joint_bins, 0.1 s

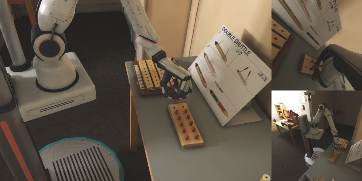R joints 9 25 132 -111 46 99, 500 -229 78, -22 -40 -89, 79 -61 7, 0, tips 25 52 154, 27 79 156, 9 62 90, -14 59 81, -31 59 73. Torso joints 578. Camera -36 -864 834, 35 67 -66, 89 -46 2

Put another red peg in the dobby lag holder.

128 128 128 128 128 128 0 128 128 128 128 128 128 128 128 128 128 128 128 128 128 128 128
